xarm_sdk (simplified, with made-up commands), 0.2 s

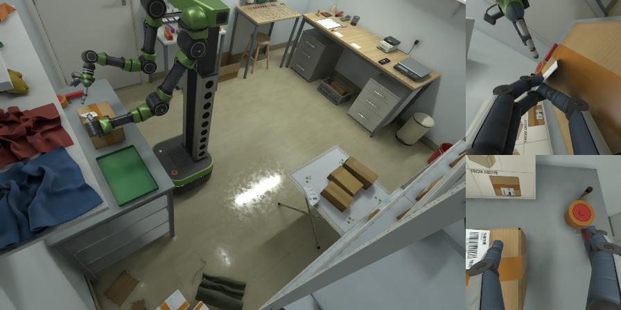R 607 -219 197, 57 -13 -81, 2 -98 17, 126, tips 0 -75 146, 12 75 147, -12 74 147. L 609 7 181, 7 -97 -24, -48 18 -86, 0, tips 0 -2 142, 12 -7 145, -12 4 142. Base. Camera 716 1268 1333, -46 -43 -77, -80 57 16
right.set_servo_cartesian([607.0, -218.8, 196.6, 167.9, -34.3, 8.1])
right.set_gripper_position(850)
right.move_thumb(0.0, -75.0, 145.6)
right.move_index(11.5, 74.5, 146.9)
right.move_middle(-11.5, 74.1, 146.5)
left.set_servo_cartesian([608.8, 7.0, 180.5, -105.6, -26.9, -168.8])
left.set_gripper_position(0)
left.move_thumb(0.0, -1.9, 141.7)
left.move_index(11.5, -7.1, 144.9)
left.move_middle(-11.5, 4.1, 142.4)
base.move(0.0, 0.0, 0.0)

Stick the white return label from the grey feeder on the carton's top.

right.set_servo_cartesian([605.4, -186.2, 188.8, 167.9, -34.3, 7.7])
right.move_thumb(0.0, -75.2, 145.0)
right.move_index(11.5, 74.5, 147.0)
right.move_middle(-11.5, 73.6, 146.2)
left.set_servo_cartesian([608.0, 9.5, 171.7, -111.7, -25.5, -166.1])
left.set_gripper_position(4)
left.move_thumb(0.0, -14.0, 134.5)
left.move_index(11.5, 20.9, 125.9)
left.move_middle(-11.5, -5.8, 147.3)
base.move(0.1, 0.2, 0.0)
